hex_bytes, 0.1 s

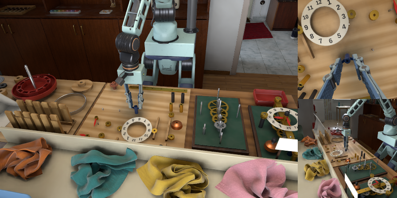R -97 617 773, 0 100 1, -98 0 21, 31. Base. Camera 681, -4 61 79, 100 6 0

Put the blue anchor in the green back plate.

7FE801805800800800C67800800800
